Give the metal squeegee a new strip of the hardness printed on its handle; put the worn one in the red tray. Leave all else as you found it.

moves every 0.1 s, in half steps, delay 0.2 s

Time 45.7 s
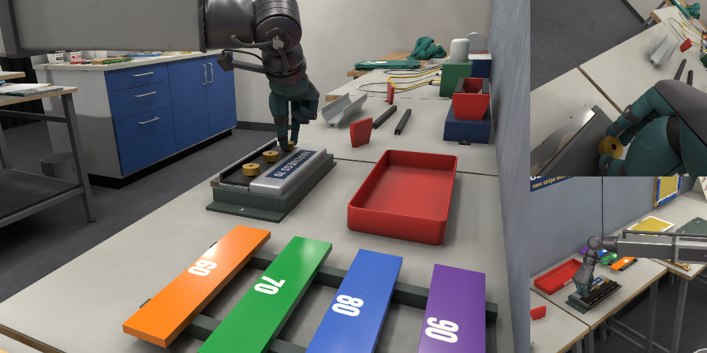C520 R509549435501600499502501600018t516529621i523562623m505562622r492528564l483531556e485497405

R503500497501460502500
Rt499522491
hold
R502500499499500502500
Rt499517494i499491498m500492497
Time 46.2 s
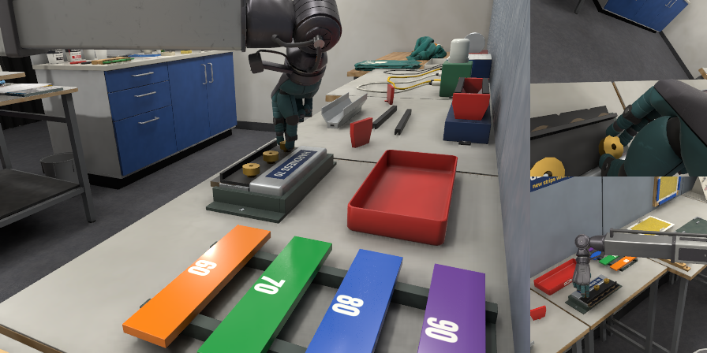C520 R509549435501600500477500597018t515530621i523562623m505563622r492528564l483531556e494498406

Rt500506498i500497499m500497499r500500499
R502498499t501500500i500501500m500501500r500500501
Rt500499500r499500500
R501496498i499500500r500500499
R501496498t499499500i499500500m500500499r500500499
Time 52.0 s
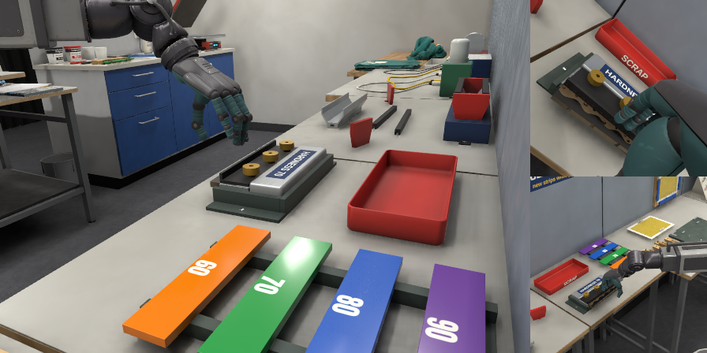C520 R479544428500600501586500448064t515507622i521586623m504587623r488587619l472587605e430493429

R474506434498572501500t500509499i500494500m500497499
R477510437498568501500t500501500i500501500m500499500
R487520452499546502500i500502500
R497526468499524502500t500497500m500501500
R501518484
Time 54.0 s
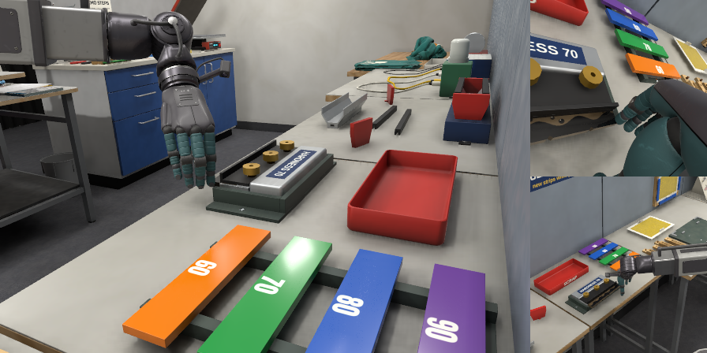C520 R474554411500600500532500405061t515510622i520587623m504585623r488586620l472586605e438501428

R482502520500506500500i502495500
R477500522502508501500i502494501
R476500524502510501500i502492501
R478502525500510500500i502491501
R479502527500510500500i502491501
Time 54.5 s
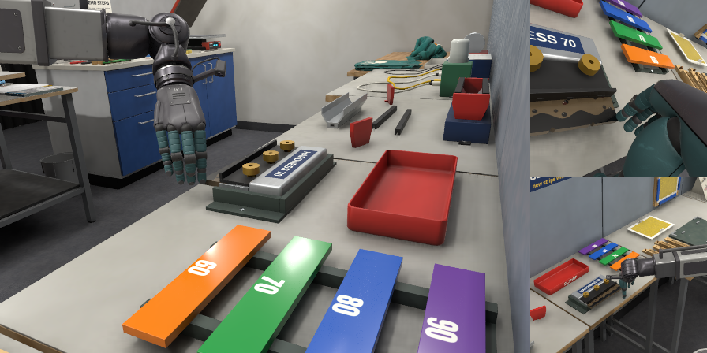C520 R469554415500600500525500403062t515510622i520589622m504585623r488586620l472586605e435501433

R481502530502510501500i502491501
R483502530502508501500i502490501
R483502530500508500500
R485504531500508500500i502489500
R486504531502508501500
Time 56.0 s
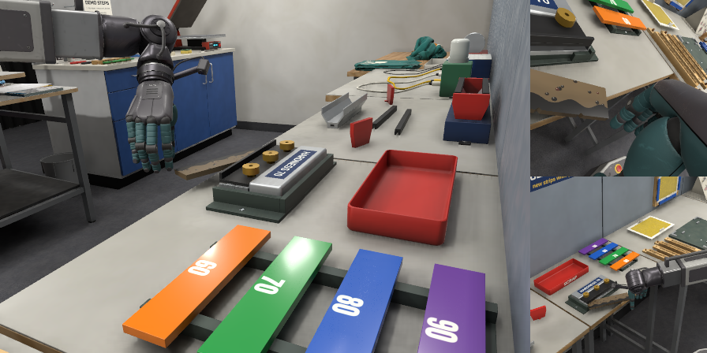C520 R454552429500600500507500400056t515510622i523576623m504585623r488586620l472586605e427500445

R565486500500464500500i498507499
R579494503500454500500i499504500
R583500502500452500500
R579502503500454500500
R564502502501464498500
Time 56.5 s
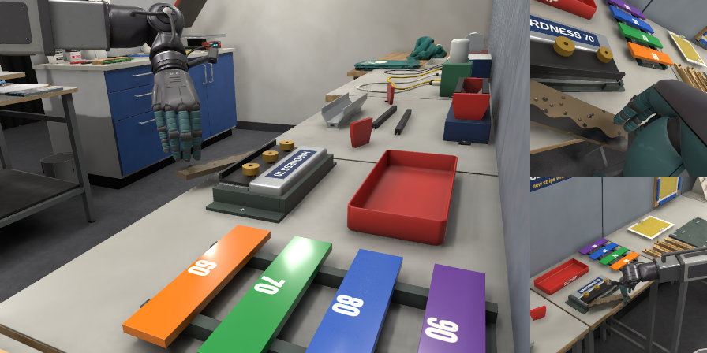C520 R470550430499600500538500408060t515510622i521585623m504585623r488586620l472586605e434498443

R546500499501474498500
R523500499501486498500
hold
hold
hold
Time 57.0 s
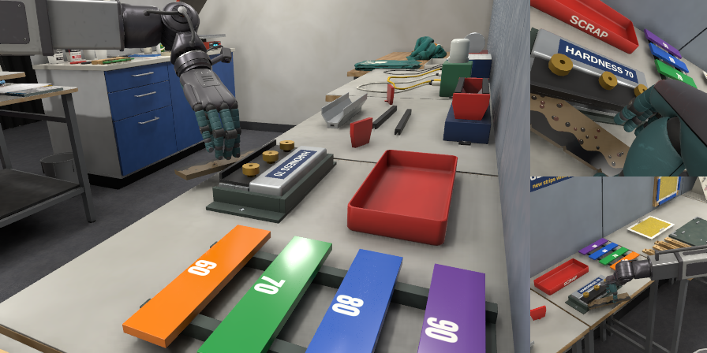C520 R480550431500600500556500417060t515510622i521585623m504585623r488586620l472586605e439498441

R503514497500496500500
R506526495500492500500
R506530495
R501526496
R501516498
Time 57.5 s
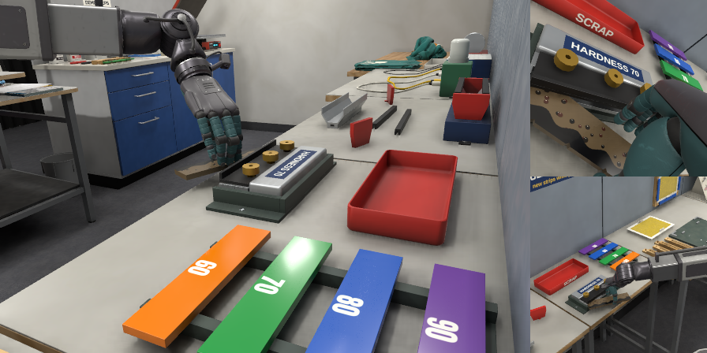C520 R481554431500600500559500419060t515510622i521585623m504585623r488586620l472586605e439501440

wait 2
Rt500503500i500499500m500497500r500497500l500497501
Rt500504500i500498500m500495500r500495500l500495501
Ri500498500m500495500r500495500
Rt500503500i500498500m500495500r500495500l500497501
Ri500498500m500495500r500495500l501500500
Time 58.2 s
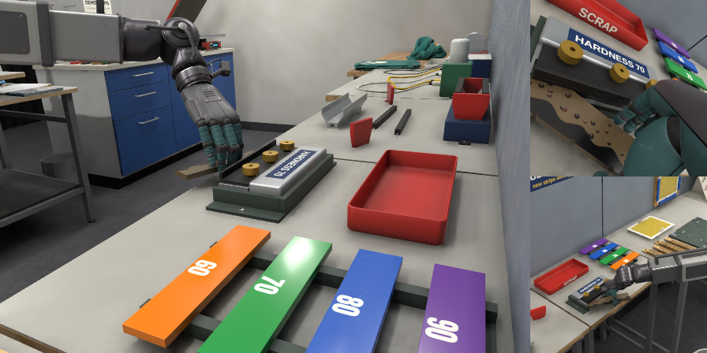C520 R481556431500600500559500419054t515513622i521583623m504581623r488581620l472582606e438503440

Rt500502500m500495500r500495500l500499500
Rt500503500i500498500m500495500r500495500l500496501
Rm500501500r500495500l500497501
Rt499499500r500495500
Ri500499500r500499500l500496501
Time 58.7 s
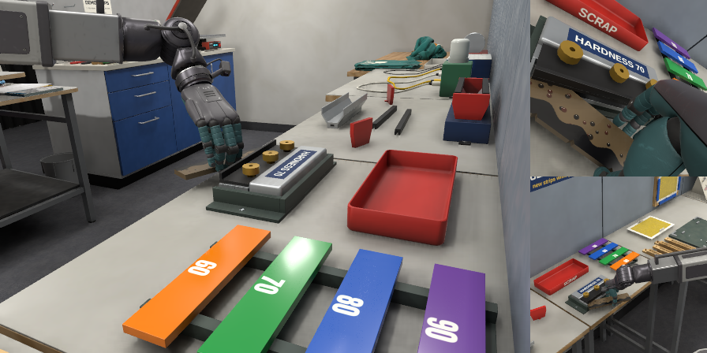C520 R481556430500600500559500419047t516516622i521581623m504575623r488575620l472579607e438503440

Ri500499500l500495501
Rr500501500l500494500
Ri500499500l500496500
Rl500496500
Rl500494500
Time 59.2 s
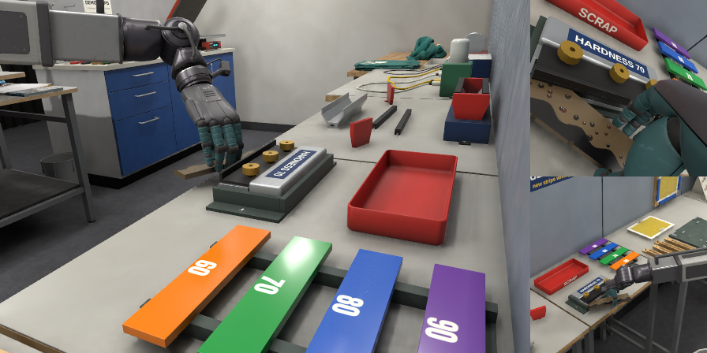C520 R481556430500600500559500419049t515515622i521580623m504577623r487574620l472571608e438503440

Rt501507499i500501500m500498500l500506500
Rt502520496i500494500m500495499
Rt503531491i500487499m500491498
R497500495t503531490i500486498m500491498r500496499
R490500491t504533489i500483497m501485497r500492498
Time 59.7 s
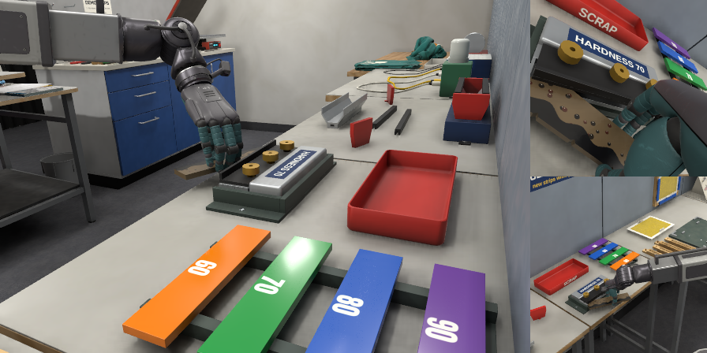C520 R481556431500600500559500419041t515520621i521577623m504577623r487577620l472576608e438503440

R481500486l500496500
R477500485t503533488
R475500486r501495499
R475498486
R473498486
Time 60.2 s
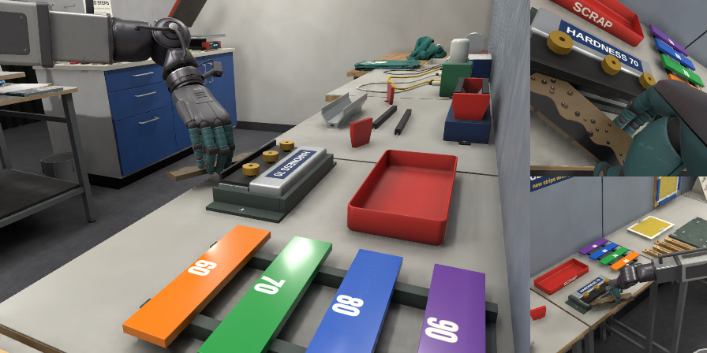C520 R475556428500600500559500419040t517520622i521576623m504575623r488575619l472572608e433503438

R474500484t500534487
R477500487
R483500489
R488500492
hold
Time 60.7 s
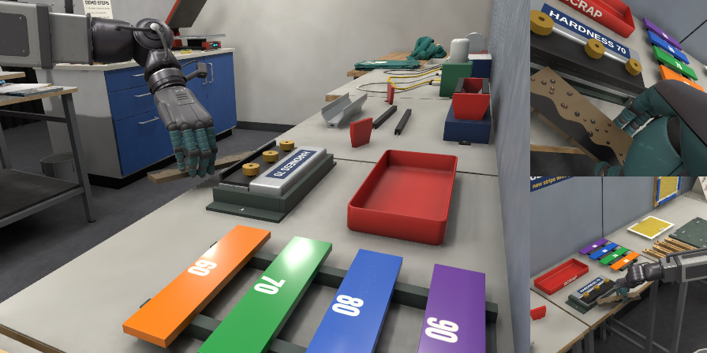C520 R469556425500600500559500419040t517521622i521576623m504575623r488575619l472572607e427503435

hold
hold
R501480498t499533487
R503458497
R512438493500498500500
R531432488500494500500
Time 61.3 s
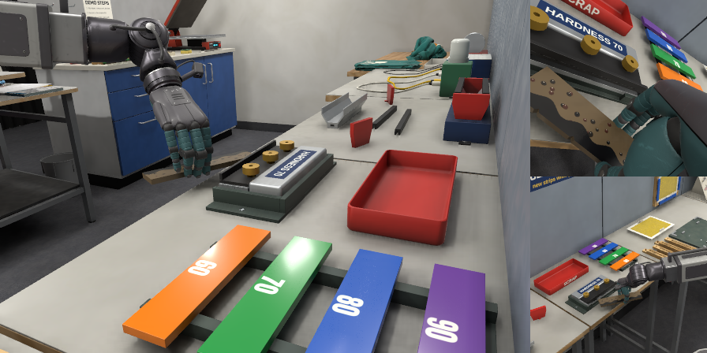C520 R468553424500600500559500419040t516521622i521576623m504575623r488575619l472572607e426499434

R566456476500488500500
R601486463500484500500
R619502458500482500500
R622504455500480500500
R624504454501480498500
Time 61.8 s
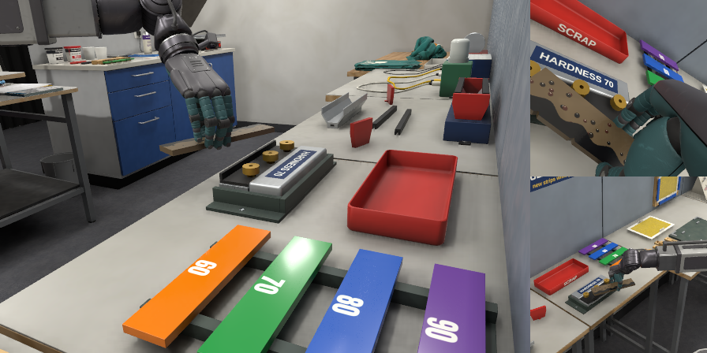C520 R487543418499600500568500426040t515521622i521576623m504575623r488575619l472572607e442492428

R624504454501480498500
R622506455501480498500
R624506455501478498500
R622506455501480498500
R622504455501480498500
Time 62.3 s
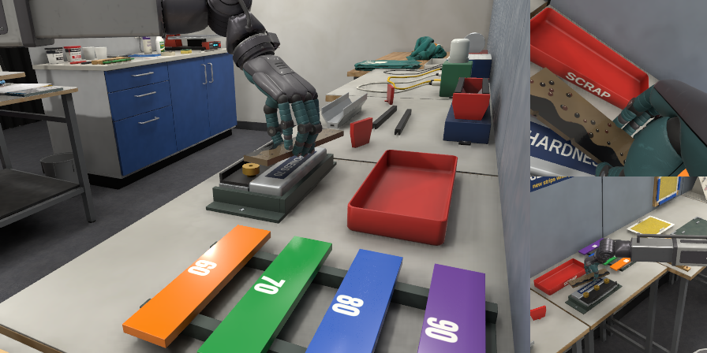C520 R520544407499600500580501440040t515521622i521576623m504575623r488575619l472572607e471493416

R613504458501480498500
R603504462501482498500
R578504471501488498500
R551502482501492498500
R526502491
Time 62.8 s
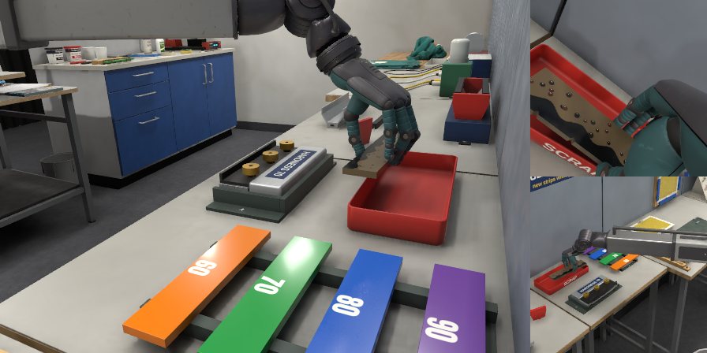C520 R546545397499600500588501453040t515521622i521576623m504575623r488575619l472572607e497494404

hold
Rt501533488m500485496r500495500
hold
hold
hold
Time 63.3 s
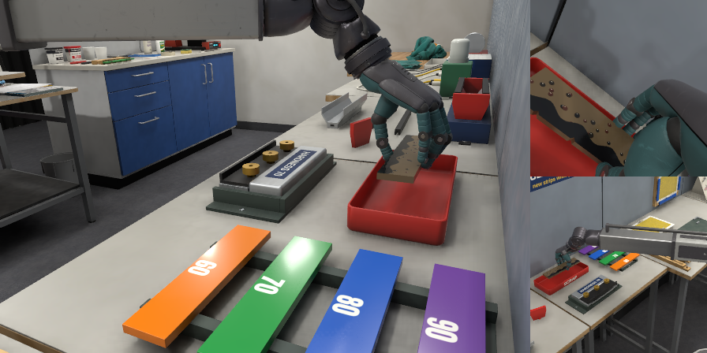C520 R551545396499600500590501456040t515521622i521576623m504575623r488575620l472572607e500494403

R503512497m501485495r501494499
R507526496
R507540496
R502546499
R501540498
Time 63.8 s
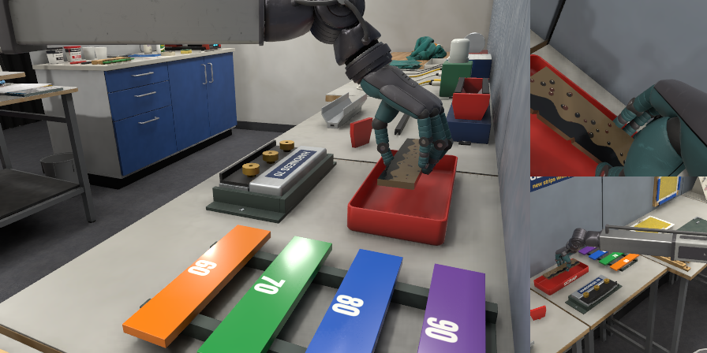C520 R552550395499600500590501455040t515520622i521576623m504575623r488575620l472572607e501498402

R501530498
R501522498
R500518500t500526492i500488498m500489497r500495499
R500512500t500509498i500496500m500496499r500498500
Rt500499500i500501500m500501500r500501500
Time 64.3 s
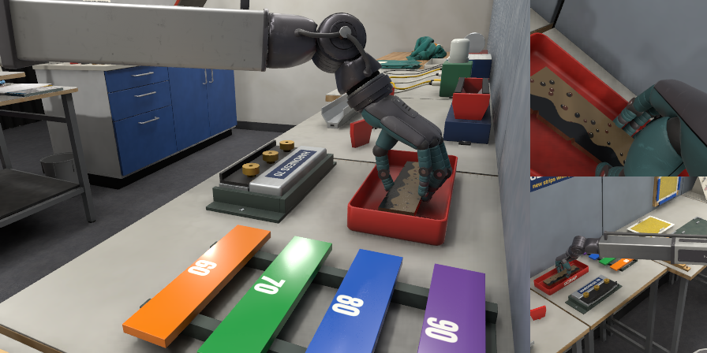C520 R552558395500600500590501455040t515520622i521576623m504575623r488575620l472572607e501506402

Rl500501500
Ri500501500m500501500r500501500l500502500
Rt500500499i500501500m500501500r500501500l500502500
Rt500498500i500503500m500503500r500503500l500504500
Rt500493500i500506500m500506500r500506500l500507499
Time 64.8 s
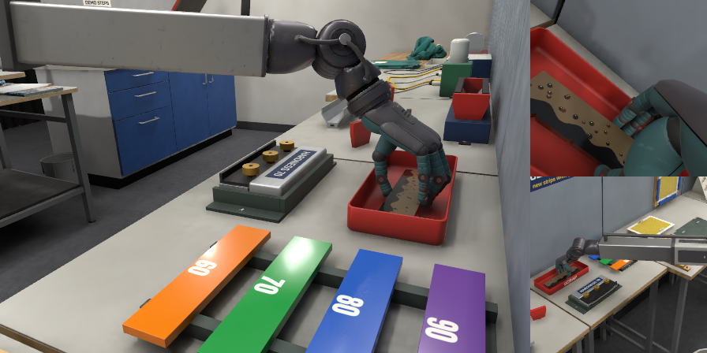C520 R552559395500600500590500455045t516518622i521578623m504577623r488577620l472573608e501506402

Ri500506500r500506500l500510498
Rt500496500i500503500m500503500
Rt499500500i500499500
Ri500499500
hold
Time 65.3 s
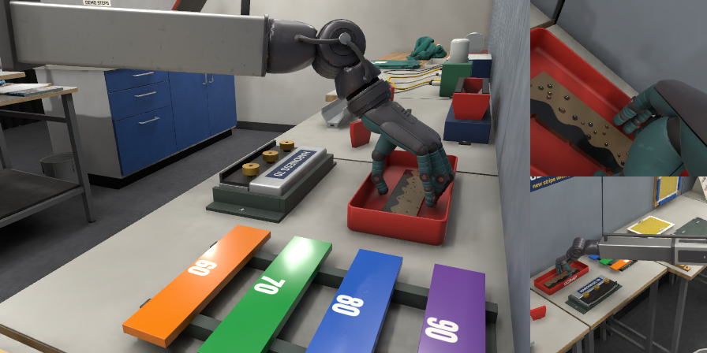C520 R552559395500600500590500455057t515512622i521583623m504583623r488583620l472585606e501506402

hold
R500482500l501500500
R499462498t500499500i500501500
R497442495
R491434487
R467452463
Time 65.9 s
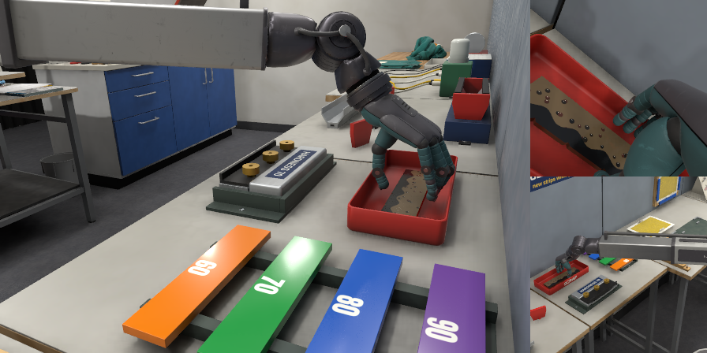C520 R552554395500600500589501455056t515512622i521583623m504583623r488583620l473585606e500500402

R442480435
R426498418500498500500
R424504413
R422506412
R422506412
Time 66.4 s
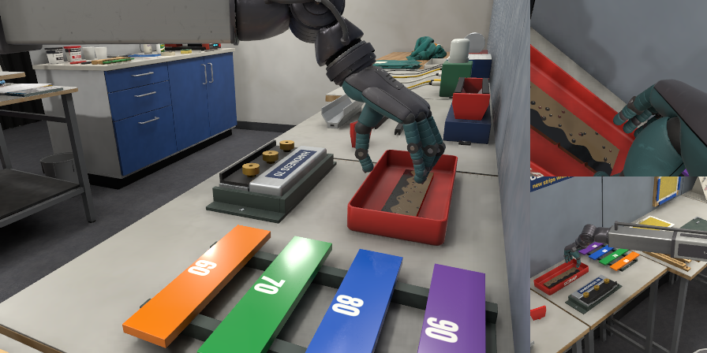C520 R537546379500600500590500456057t515512622i521584623m504583623r488583620l473585606e486495388

R424504413
R424504413
R424504413
R425506415
R430504421
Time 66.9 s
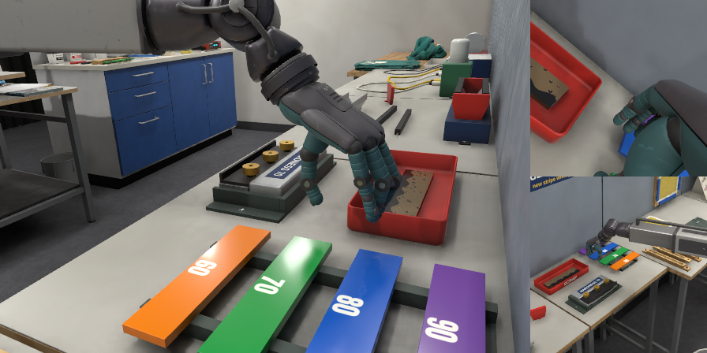C520 R519547357500600500590500456057t515512622i521584623m504583623r488583620l473585606e465496368

R439504432
R455502449
R472502467
R488502484
hold
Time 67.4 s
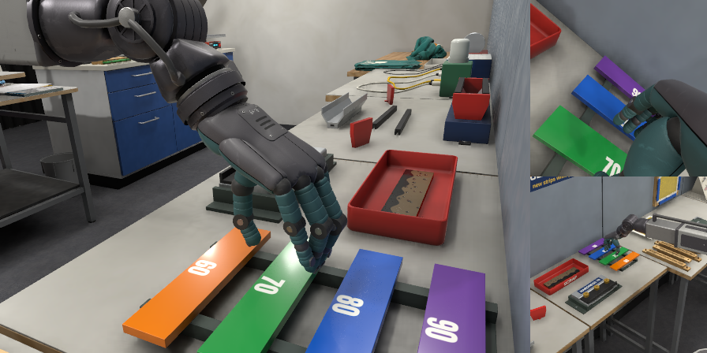C520 R503548339500600500590500456057t515512622i521584623m504583623r488583620l473585606e452497355

hold
hold
hold
R503512497
R506526495
R506532495
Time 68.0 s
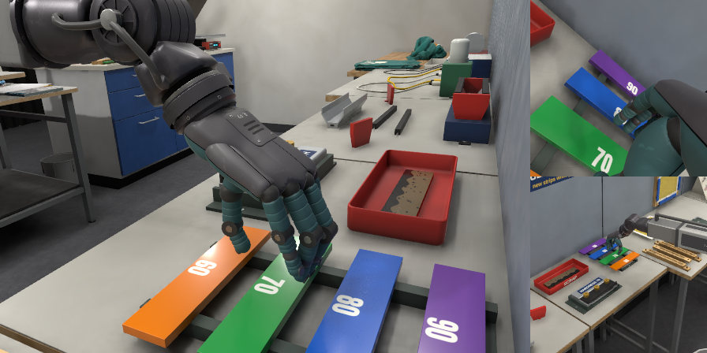C520 R502549338500600500590500456057t515512622i521584623m504583623r488583620l473585606e452497354

R503532497
R502528499
R500524500
R500514500
hold
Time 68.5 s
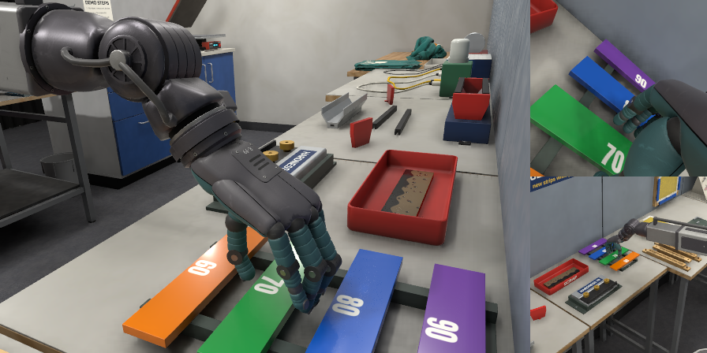C520 R503557337500600500590500456057t515512622i521584623m504583623r488583620l473585606e453504354

R502500501
Rt500503500i500498500m500496500r500497500l500497501
Rt500505500i500496500m500494500r500496500l500496501
Rr500496500l500496501
Ri500496500m500494500r500495500l500495501
Ri500496500m500494500r500495500l500495501
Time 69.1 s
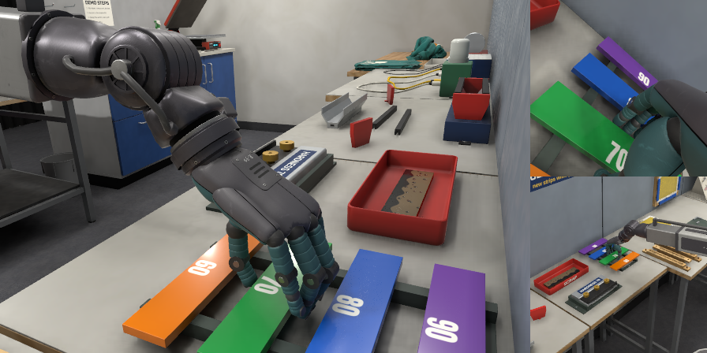C520 R503557337500600500590500456049t515516622i521580623m504578623r488580620l473581607e453504354

Rt500502500i500496500m500494500r500494500l500495501
Rt500498500i500495500m500500499r500494500l500495501
Rt500498500i500494500r500494500l500495500
Ri500494500r500499499l500496500
Ri500493500l500496500
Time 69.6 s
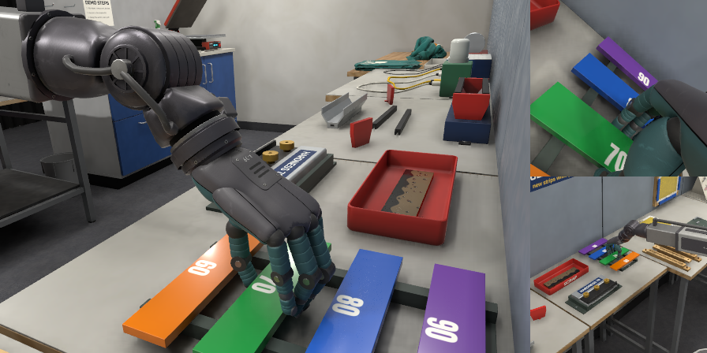C520 R503557337500600500590500456045t515514622i521573623m504575623r488572620l473573608e453504354

Rt501514498i500494499m500497500r500497499l500498500
Rt502527494i499488498m500493499r500497500
Rt503537489i499483496m500491498r500497500
Rt503534489i499481495r500495499
R500494500t503535488i500477494m501490497r500494499l500498500
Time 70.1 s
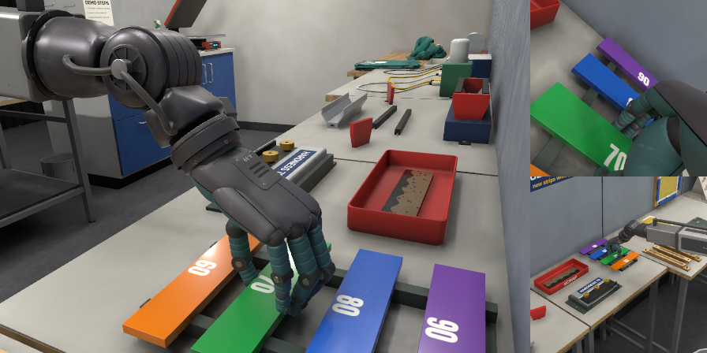C520 R503557337500600500590500456041t515517622i521572623m504573623r488572620l473569608e453504354

R500480500
R499464504t502534488l500498500
R493450508
R491448510
R493458510
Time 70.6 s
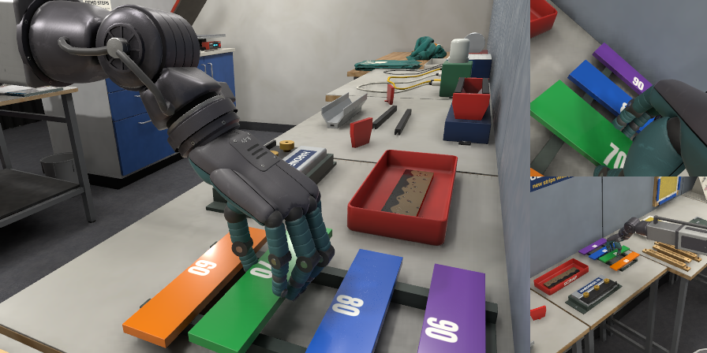C520 R502551338500600500590500456040t516517622i522572623m504572622r487572620l472567608e452499355

R496472507
hold
R500498500
hold
hold
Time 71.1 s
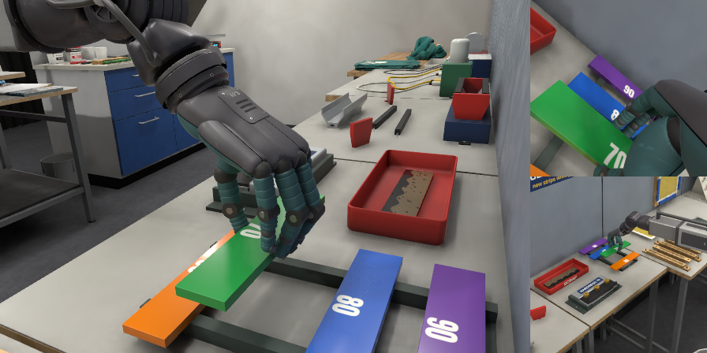C520 R501544340500600500590500456040t516517622i522572623m504572622r487572620l472567608e450493356

R497500518500502500500
R491498537499506502500
R482496561499510504500t501534488r501494499
R475496582498514506500
R472496600500516508500
R469496610500518508500
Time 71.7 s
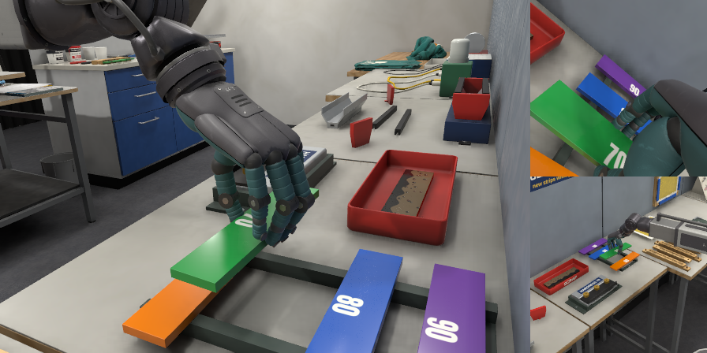C520 R497544352498600499587502450040t516517622i522572623m504572622r488572620l472567608e447492368

R468496614500518508500
R468496614500518506500
R468496614502518507500
R469496612502518509500
R468496614502518509500
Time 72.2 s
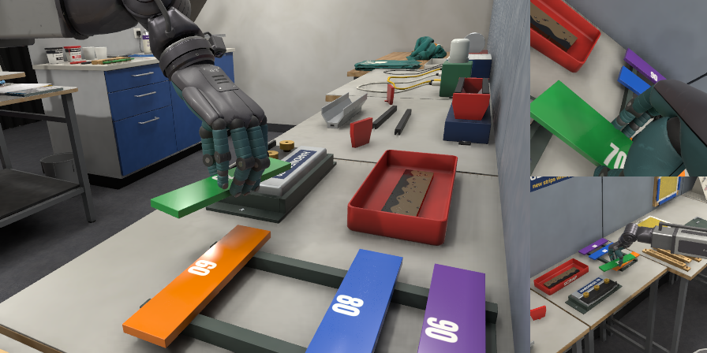C520 R487543382492600500577506436040t516517622i522572623m505572622r488572620l472567608e443491396

R471496612502516509500
R468496614503518509500
R468496614503518509500
R469496610503516509500
R474500601503516509500
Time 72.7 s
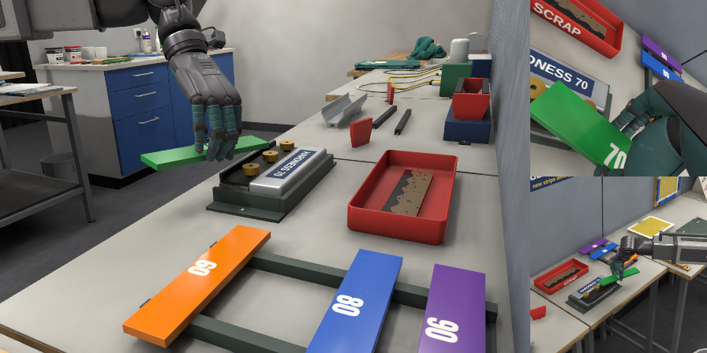C520 R479542409486599502566511425040t516517622i522572623m505572622r488572620l472567608e440489423

R489512580505512512500
R504526556508508515500
R516534530510504515500
R520532510509502513500
R514520502506500508500
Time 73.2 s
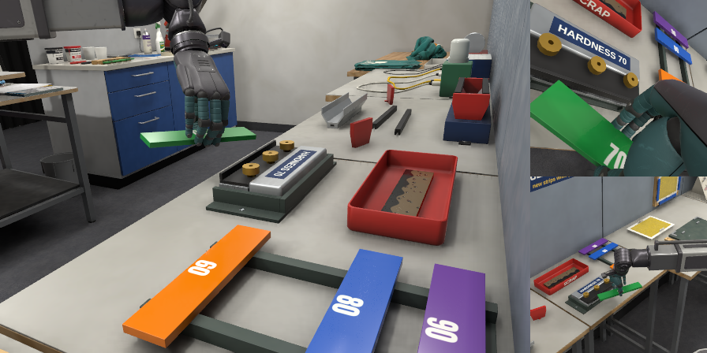C520 R474545430477597507555520419040t516517622i522572623m505572622r488572620l472567608e445491438

Ri498477495r501493498
hold
hold
hold
hold
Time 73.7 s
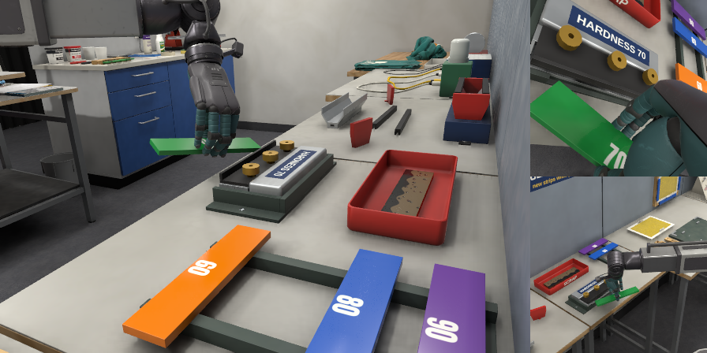C520 R476549432472595511554525420040t516517622i521572623m504572622r488572619l472567608e449492437

R504510495501500498500
R509522492503500497500
R513520491503500497500
R514510489
R515504490t500535488r500495499
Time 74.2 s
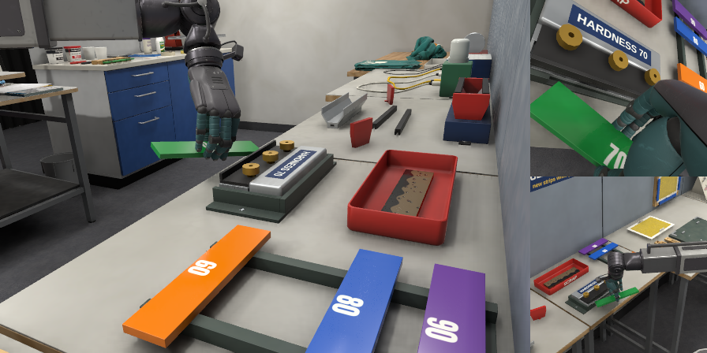C520 R477551431473596512555525420040t516517622i521572623m504572622r488571619l472567608e449495436

R515500492
R510500495
R505498497
R502494494
R499488489t505535489i500479495m500490498
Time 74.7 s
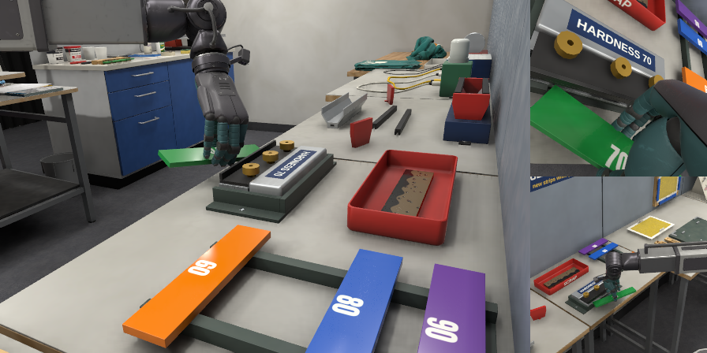C520 R480552429474596512555525420040t513517622i521571623m504572622r488573619l472567608e451496435

R498484487
R498484487
R498488487
R498492487
R496494484
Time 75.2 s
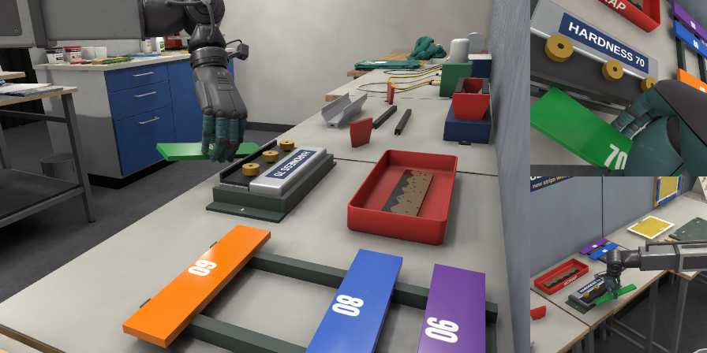C520 R480549427474596512555525420040t514517622i522571623m504572623r488572619l472567608e451493432

R494496484499502498500
R495502490498502493500
R497506497495500488500t504536488
R496508499494500486500
R496508499494500486500
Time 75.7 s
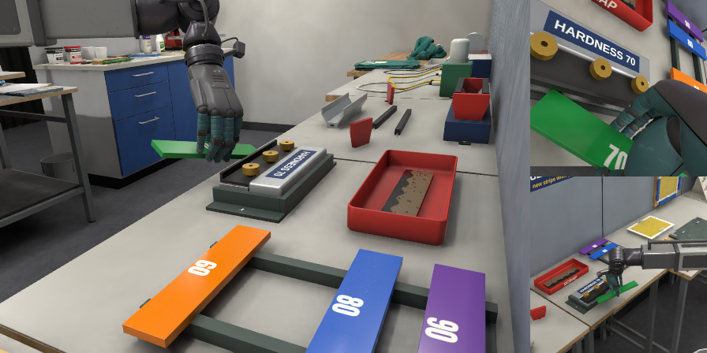C520 R478549424478597510556521420040t514517622i522571623m504572623r488572619l472567608e447493431

R498510499494502486500
R501510502494502486500
R503510503494500486500t505536488
R503510505494500486500
R506510508495500488500
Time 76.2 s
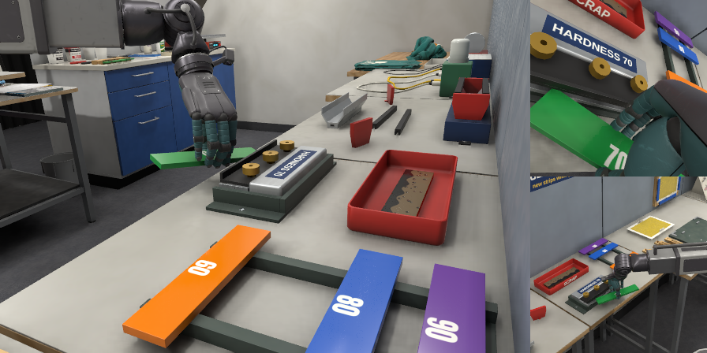C520 R478552425490599504557509419040t514517622i522571623m504572623r488572619l472567608e441498434

R507510511495500490500
R511508512497500491500
R513506512497500491500
R514504517
R513502519
